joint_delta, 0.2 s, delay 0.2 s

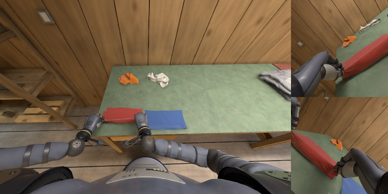R joints 17 19 -77 112 -42 -70 73, 411 53 852, 50 13 -86, 83 22 51, 0, tips 14 41 125, 21 48 125, 2 49 126, -13 47 121, -28 49 109. L joints 27 76 -89 125 -50 -57 118, 403 288 851, 51 -4 -86, -86 7 -51, 0, tips 15 -39 125, 22 -52 126, 3 -49 125, -13 -47 122, -28 -49 109. Torso joints 748. Base. Head 0 52. Camera 125 0 1452, 62 0 -79, 0 -100 0

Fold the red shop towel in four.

R443525443460310535622500t506534482i497481491m503491495l500500500 L434459438442308379606500t504463481i496521490m502509495r500500500l500500500 B500500500
